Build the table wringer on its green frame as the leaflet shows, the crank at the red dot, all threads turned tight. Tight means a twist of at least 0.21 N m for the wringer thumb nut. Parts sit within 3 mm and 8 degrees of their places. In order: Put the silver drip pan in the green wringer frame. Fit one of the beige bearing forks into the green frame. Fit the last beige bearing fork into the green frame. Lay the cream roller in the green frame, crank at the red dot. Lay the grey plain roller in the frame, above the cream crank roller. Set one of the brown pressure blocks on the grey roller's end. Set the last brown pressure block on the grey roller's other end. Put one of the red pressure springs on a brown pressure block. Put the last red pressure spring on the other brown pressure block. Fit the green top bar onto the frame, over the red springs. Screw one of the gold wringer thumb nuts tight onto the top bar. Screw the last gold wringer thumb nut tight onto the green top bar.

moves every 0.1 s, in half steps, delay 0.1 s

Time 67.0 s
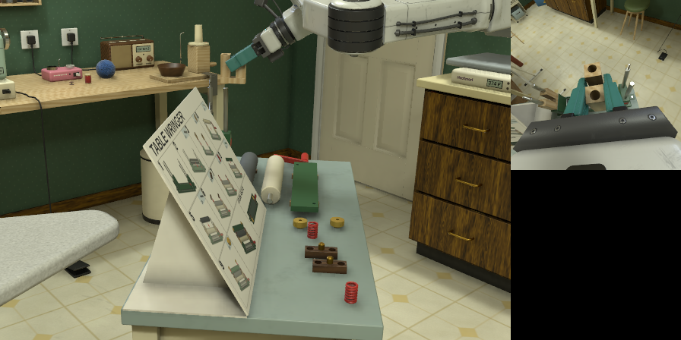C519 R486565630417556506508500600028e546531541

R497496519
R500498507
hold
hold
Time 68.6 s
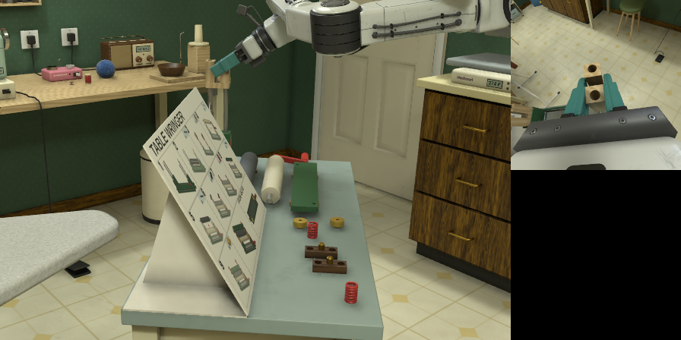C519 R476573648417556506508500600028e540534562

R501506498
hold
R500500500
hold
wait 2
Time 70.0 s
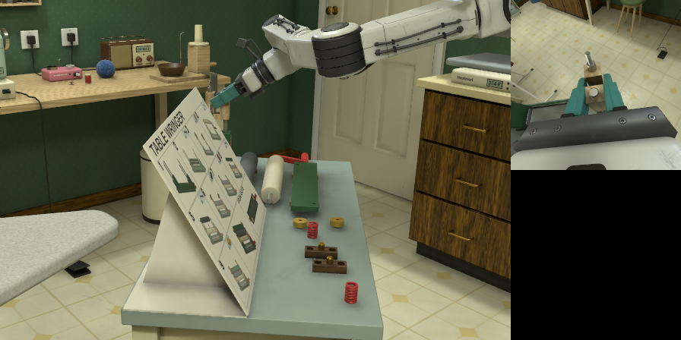C519 R476594648417556506508500600028e542545563

R500534500
R500524500500500500513
R500512500
hold
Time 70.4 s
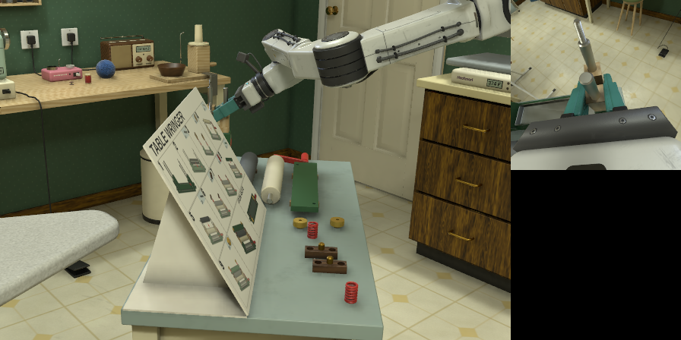C519 R476601648417556506508500600028e543550564

hold
hold
hold
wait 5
R500498500
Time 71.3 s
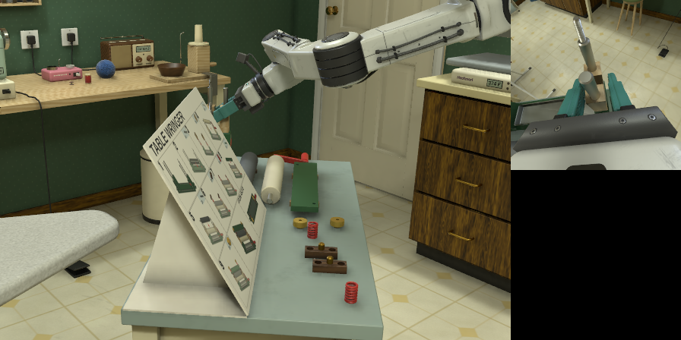C519 R475601648417556506508500600041e544550564

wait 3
R513490499
R525482497
R542470494501498498500
R550464492502494497500
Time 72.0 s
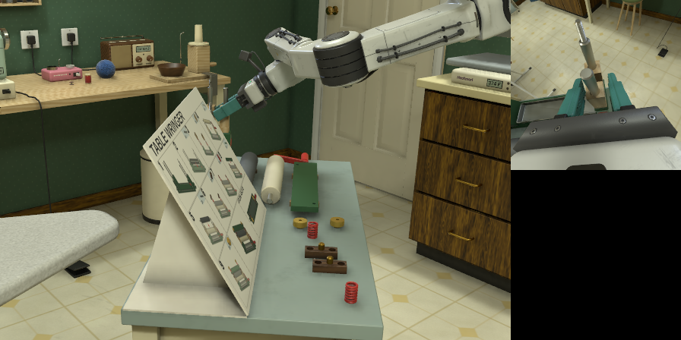C519 R478599648417556507508500600041e543550563

R543468492504490493500
R530480491507486490515
R524484485509480489500
R526482481511476486500
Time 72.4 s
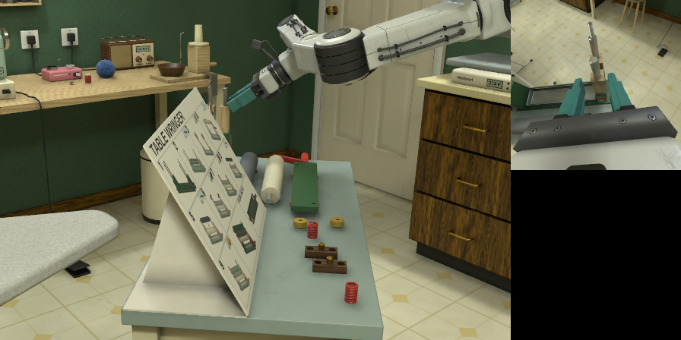C519 R487593646420559503501497600041e543548561

R529484478513472484500
R527486472513470484500
R523490472513472484500
R518496471511476486500
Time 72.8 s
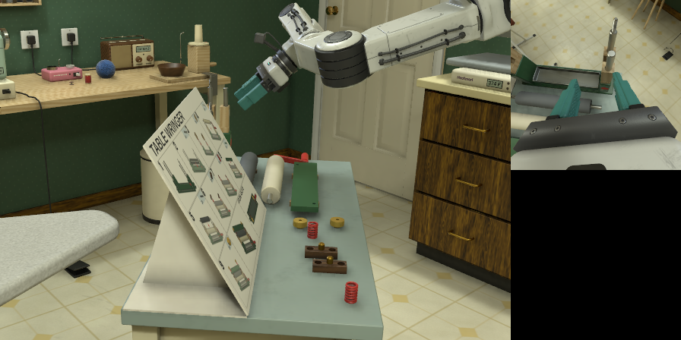C519 R493590641427568494481488598056e544550561

R514502471510478488500
R511504472509480489500
R511508469511476486500
R514514464513472484500
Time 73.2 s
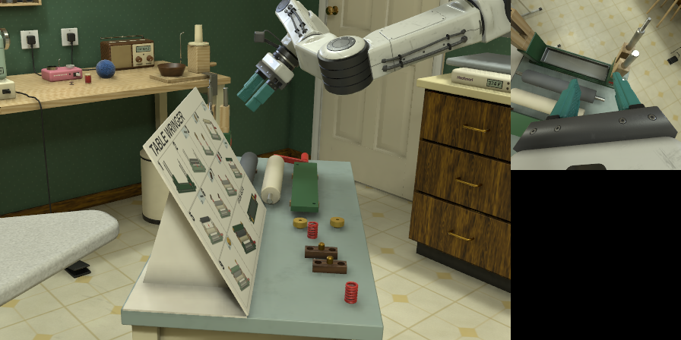C519 R496590634436576488462483591056e546554559

R512518460514470483500
R511522462514470483500
R511524464514470483500
R511526464515470484500e510510480
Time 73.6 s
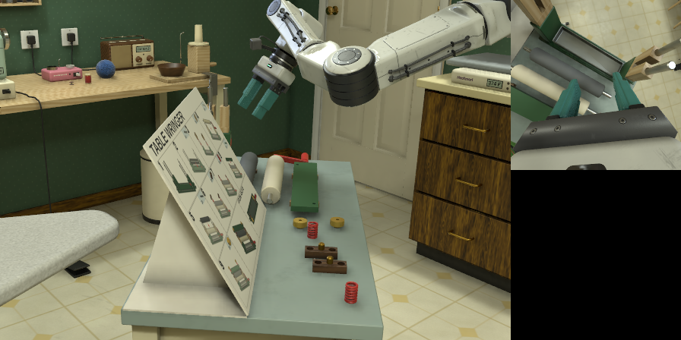C519 R498594627448584484443480580056e548558556

R510526466515470484500e506498476
R511526469514472483500e505496477
R514528471514472483500e505496477
R515528469514470483500e506498476
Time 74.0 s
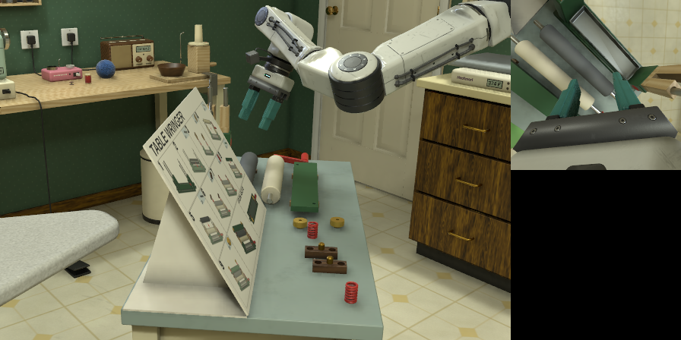C519 R501599620463591484425481563056e550559552

R514528471514470483500e509502475
R517528473515470484500e516514479
R520526477514472485500e519522481
R521524483511476486500e515516484
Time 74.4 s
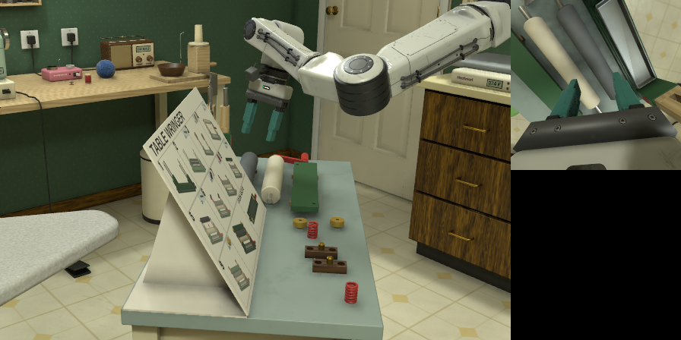C519 R505606613480597488409486540056e554561546

R519520486510480488500e509504482
R518518488510480488500e511506483
R521520485511478486500
R528522487513474484500
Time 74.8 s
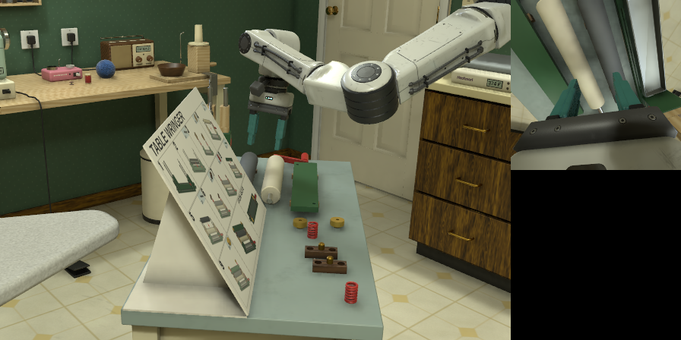C519 R508610610489599492404491526056e555562543

R526518489510476488500
R520514494508484491500
R511508498503492495500
R504502498
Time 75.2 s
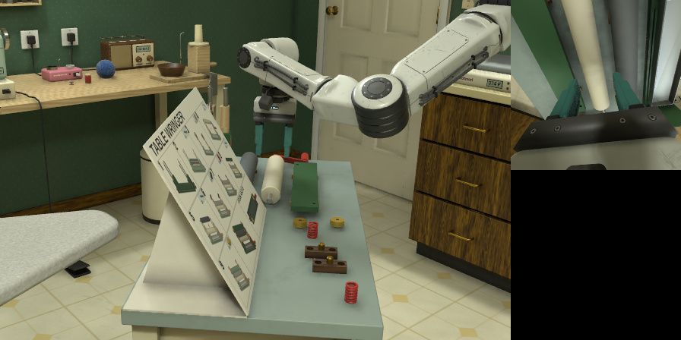C519 R513614608499600499400499509056e560568541

hold
R500498500500500500500
R500502500
R500512500
R502526501
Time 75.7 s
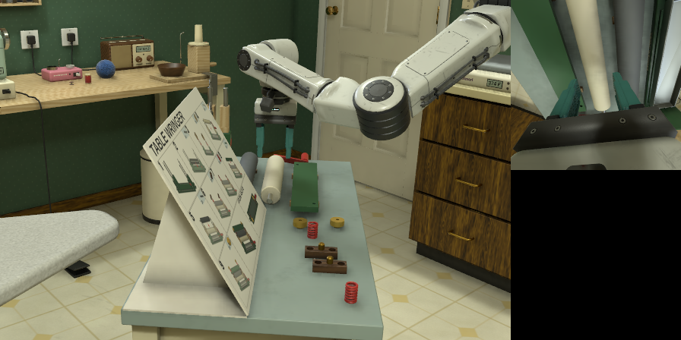C519 R514615608500600500400500508056e561569541

R502540501501500498500
R502548501
R500544500
R500536500
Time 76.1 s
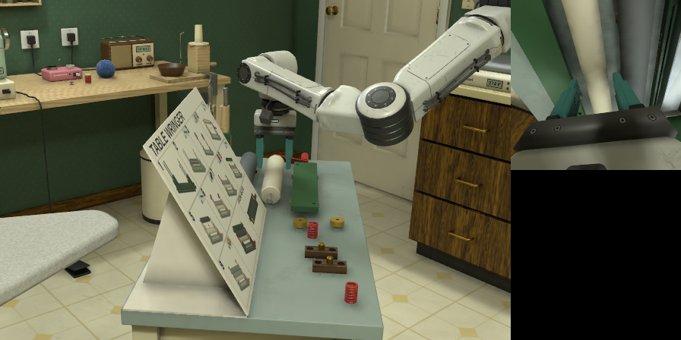C519 R514624608501600500400501508056e563573542

R500530500
R500524500
R501514498
hold
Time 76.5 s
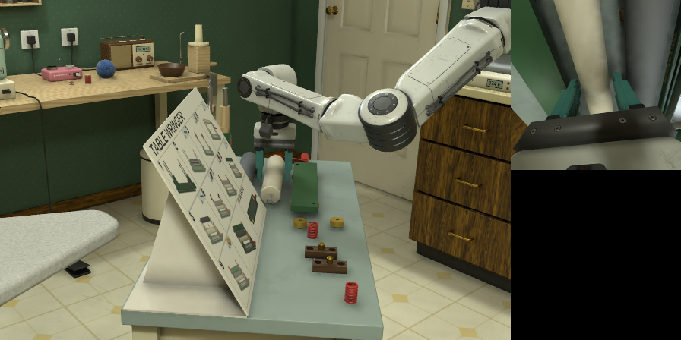C519 R514630608501600500400501508056e564575543

hold
R500498500500500500472
hold
hold
R500500500
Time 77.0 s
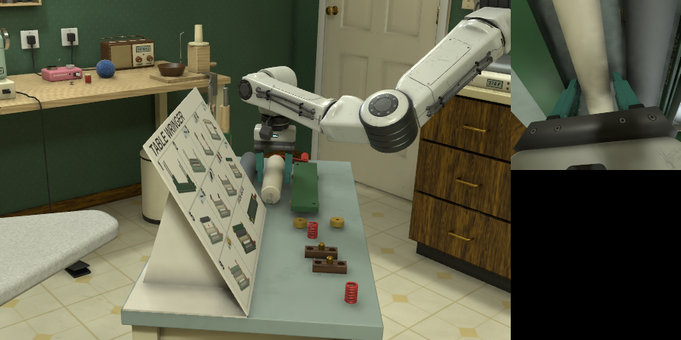C519 R514630608501600500400501508050e565575542

hold
hold
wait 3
R500484500
R500466500501500503500
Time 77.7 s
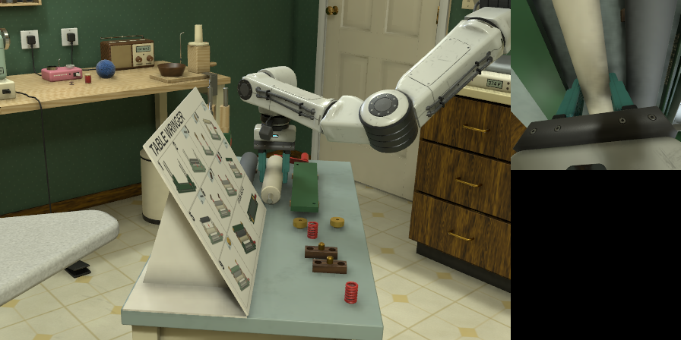C519 R514630608501600500400501508043e565575543

R494438501501500513500
R489416502502500523500e492470476
R486410503502500530500e494468472
R483416504503500535500e499474473
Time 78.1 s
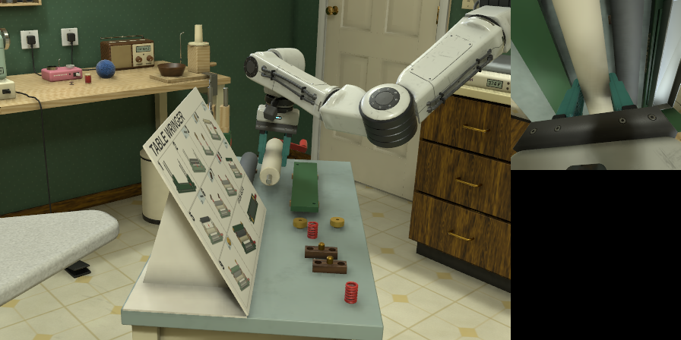C519 R512615608486599501401486508043e564570538

R480418506504500538500e499478476
R477418506504500538500e497478479
R477418506504500538500e495476482
R474418507503500540500
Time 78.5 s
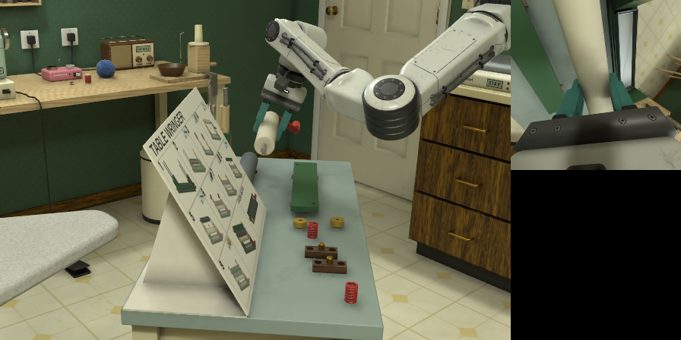C519 R508600609462592503408462507043e563567534

R471418508503500540500
R467420510504500538500
R464422512504500538500
R460426514503500540500
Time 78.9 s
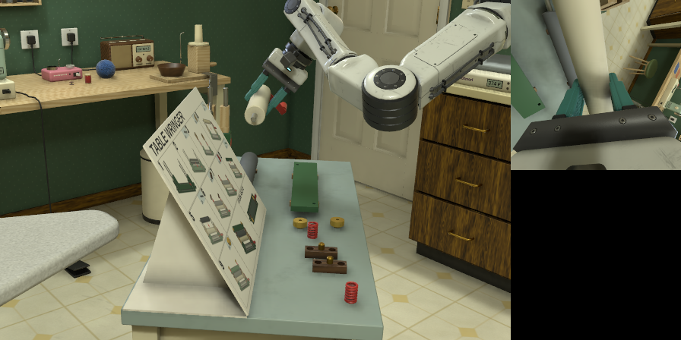C519 R501583611437577505423437506043e562562532

R452430514503500540500
R446436517503502540500
R441450521503502540500
R438466522502500537500e492500512
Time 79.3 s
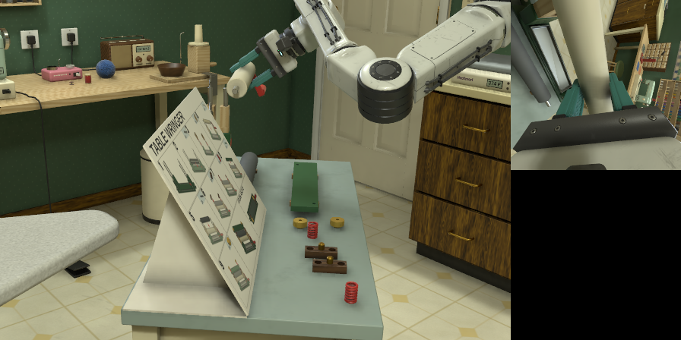C519 R488569615415553507448415504043e559559533

R449484517503500528500e495504511
R462498511502500523500e502512508
R462516511503500525500e511528509
R456528512504500531500e515540514
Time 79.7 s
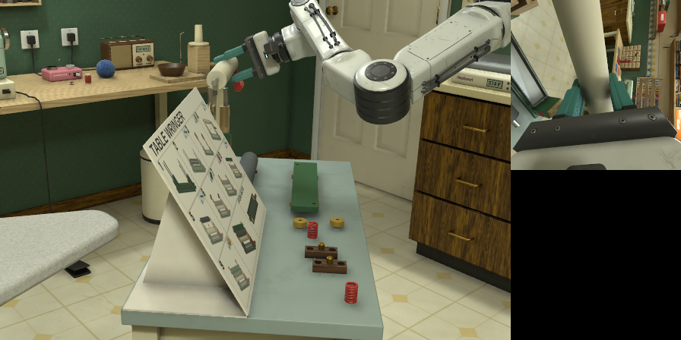C519 R479567618407537508463407503043e559560534

R465534510500500529500e517540514
R480528506500500522500e517534511
R492516502501500513500e510520507
hold
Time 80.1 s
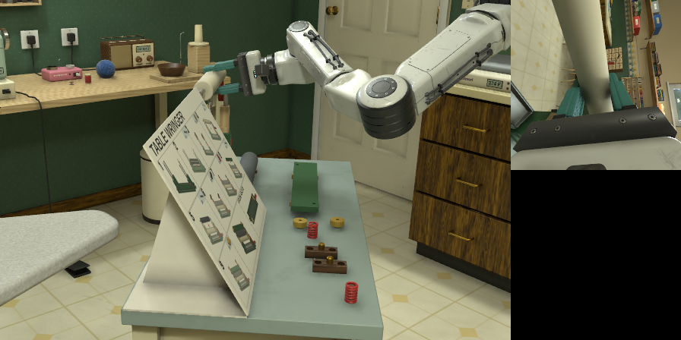C519 R473574620402519508481402502043e562567537

hold
hold
R500512500
R500532500
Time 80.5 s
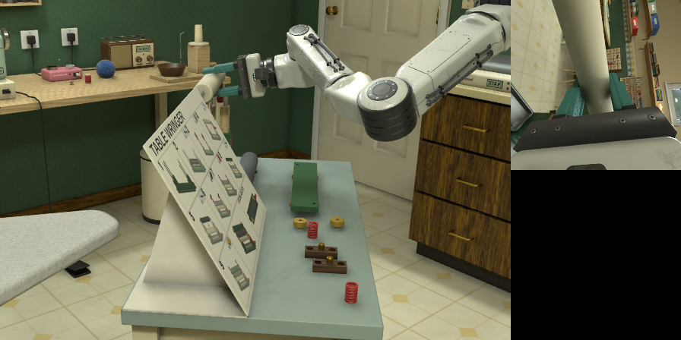C519 R472574620402518508482402501043e562568537

R502560501
R502576501
R502572501
R503556499
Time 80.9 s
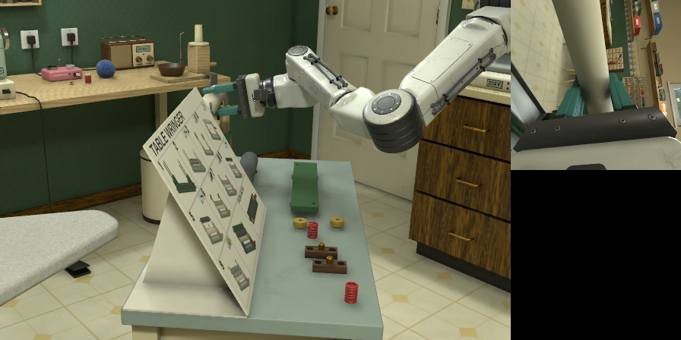C519 R472590620402518508482402501043e567576539

R503542499498500499500
R501538498e507510504
R498544499e509512508
R500552500e514520511
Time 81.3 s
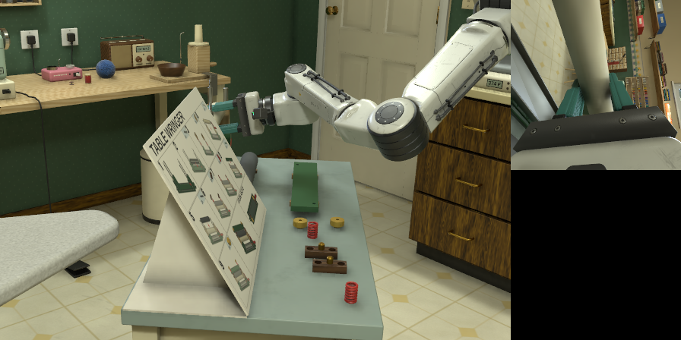C519 R472598620402519508481402502043e569579540

R502544501e512518510
R498530499500500500514e506510506
hold
R500502500
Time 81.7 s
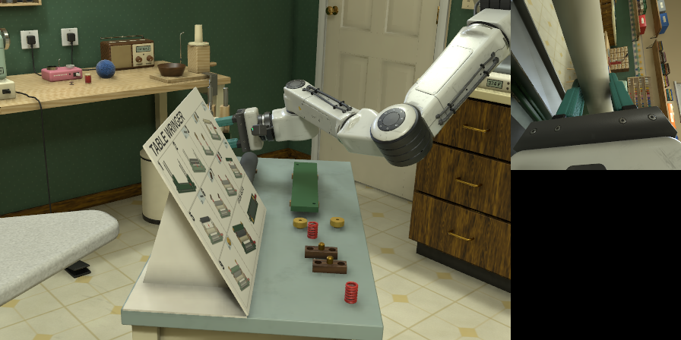C519 R472607620402519508481402502043e571582542

R500502500
hold
hold
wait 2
R516496498
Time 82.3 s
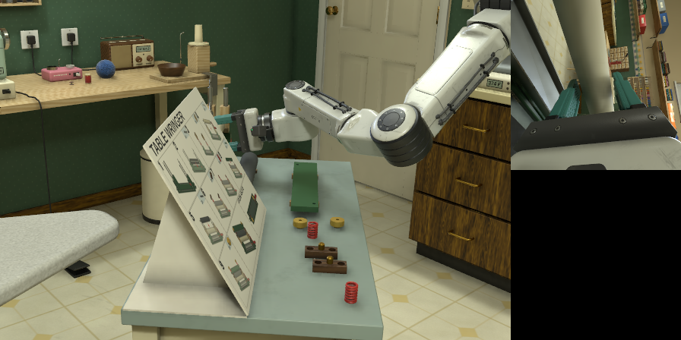C519 R472607620402519508481402502057e571582542

R531494496
R545492496499500497500
R553492496500500493500
R541494496498500484500
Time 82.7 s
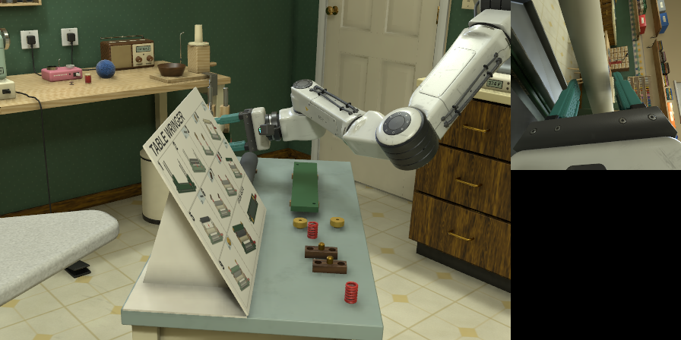C519 R478606620402520508480402502057e574583540

R524502496498500477500
R515506495498498470500
R517506496497500465500
R517506496498500463500
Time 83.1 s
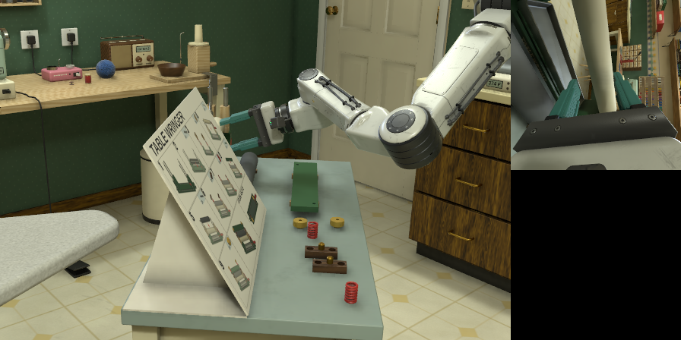C519 R485606619408538507462408503057e572579537

R516506494498500463500
R515508491497500465500
R515506491496500466500
R513506492497500467500
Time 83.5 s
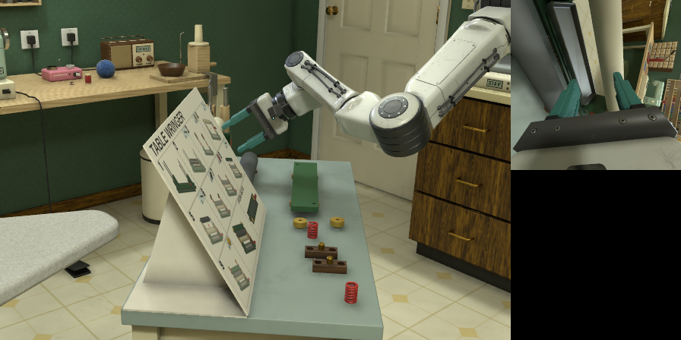C519 R488608617419559507441419505057e568575536

R513506492499500468500
R514508490497500467500
R513508487495500463500
R511508486496500462500e474470507
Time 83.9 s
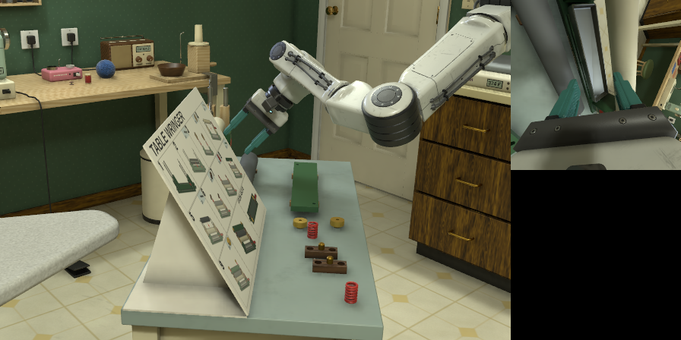C519 R491610615438579505422438507057e563569537

R511508486497500460500
R511510486497500460500
R511510486496500462500
R510510485498500463500
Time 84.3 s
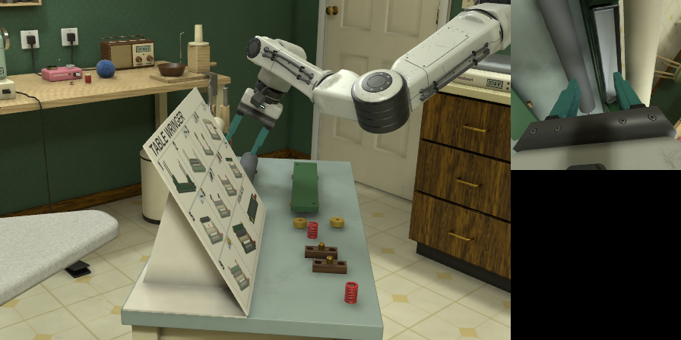C519 R493611612461592503408460508057e559565539

R509508487497500465500
R509508489497500467500
R509508494499500473500
R506508494498500477500
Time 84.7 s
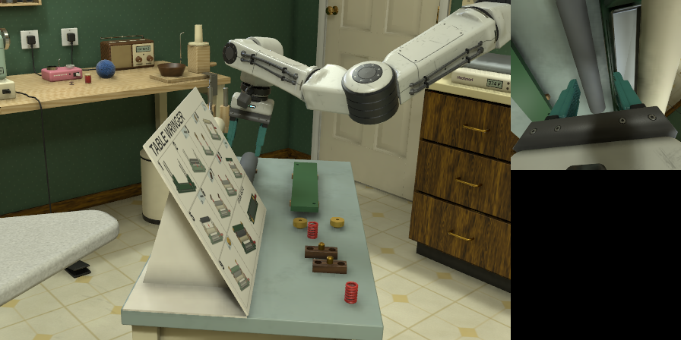C519 R496613610486599501401486509057e555562544

R506506494498500482500
R505502496498500489500
hold
hold
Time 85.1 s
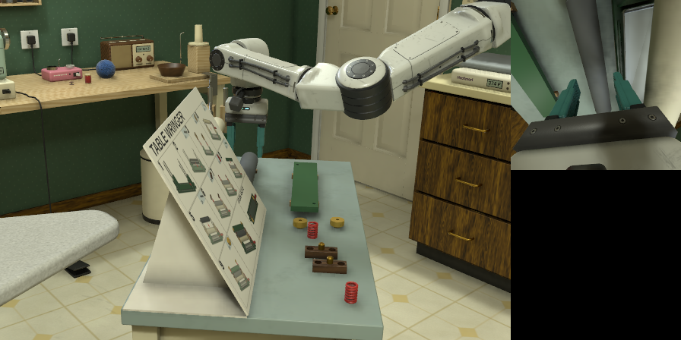C519 R497615609500600500400500509057e553561547

hold
R500512500
R500528500
R502542501501498498500
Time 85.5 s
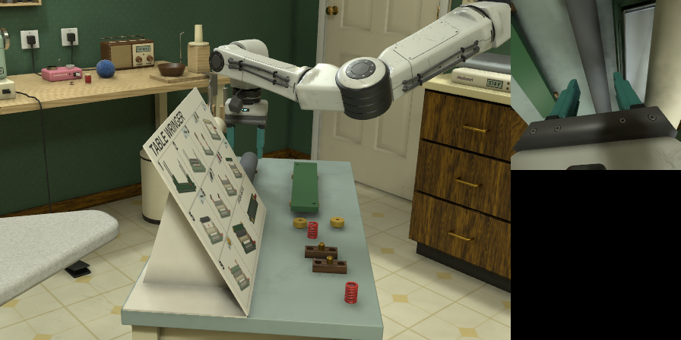C519 R497616609500600500400500509057e553561548

R501548503
R502546501500500500500
R500536500
R500530500
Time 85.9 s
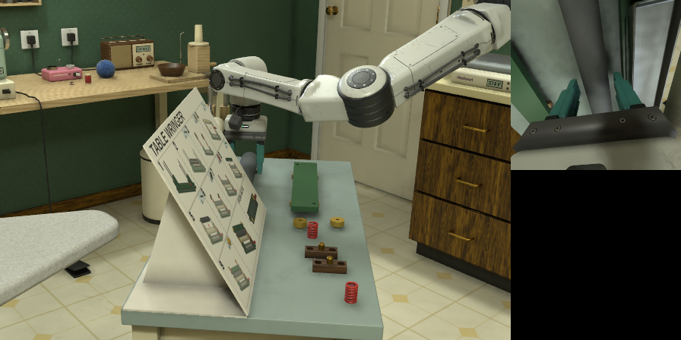C519 R497626609500600500400500508057e554565549

R500524500
R500514500
hold
hold
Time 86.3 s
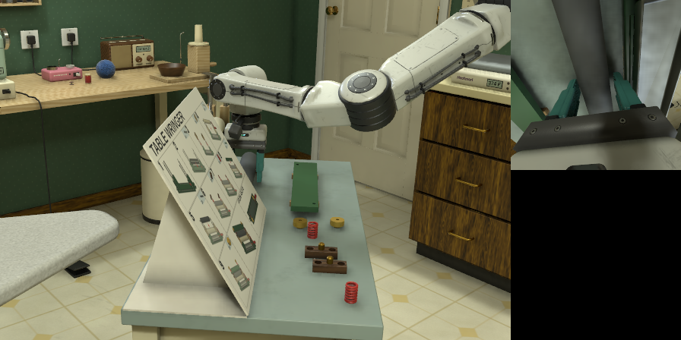C519 R497630609500600500400500508057e555567550

R501498498500500500470
hold
hold
hold
hold
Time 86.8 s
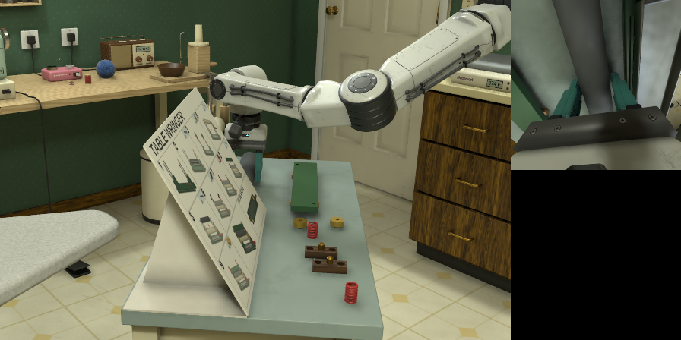C519 R497630609500600500400500508046e555567550

hold
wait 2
R500484500
R499466502e490480493
R497434501
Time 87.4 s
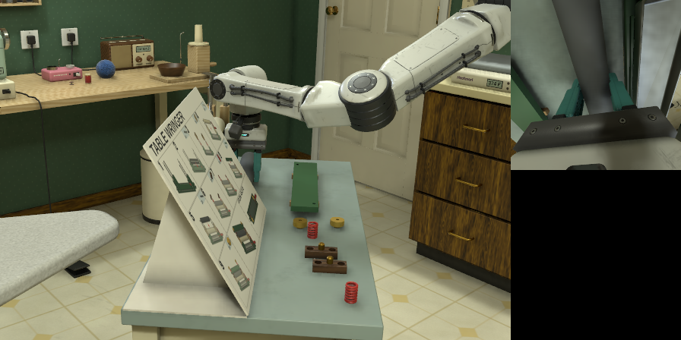C519 R497630609500600500400500508044e555567550

R497406501
R493388503
R491384503
R487386506
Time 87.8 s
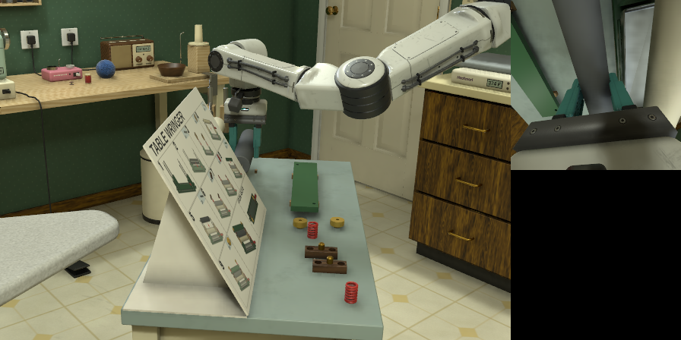C519 R496612609500600500400500508044e552559548

R484388506e471432505
R478388507e468412505
R473390509e471410512
R464398512e471404522
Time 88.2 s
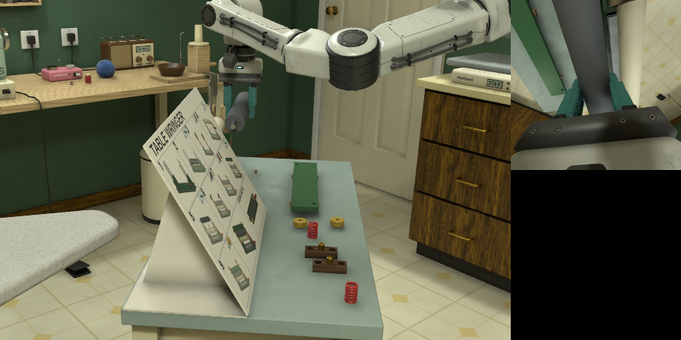C519 R492586610500600500400500508044e544540550

R455410514e475418534
R454438513e483452541
R460470514e487476542
R465504510e491484532
